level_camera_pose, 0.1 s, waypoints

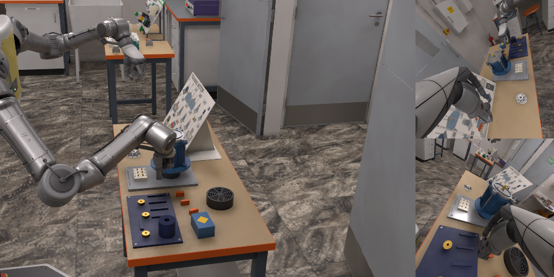R -135 834 1446, -6 100 3, 13 -2 99, 1, tips 18 38 123, 19 62 124, 7 47 74, -11 45 65. L -292 655 1947, 0 100 0, -78 0 63, 8, tips 17 -34 123, 18 -68 124, 7 -47 80, -11 -44 71. Base. Camera 963, 2 43 90, 100 -4 0
R466709611494600503513498599001t500500500i500500500m500500500r500500500 L427664737500600500422500563008t500500500i500500500m500500500r500500500 B500500500

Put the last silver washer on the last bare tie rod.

R464692628493600501484498599000t501506498i501494497m500501496r500501497 L427664737500600499422500563007t499500500
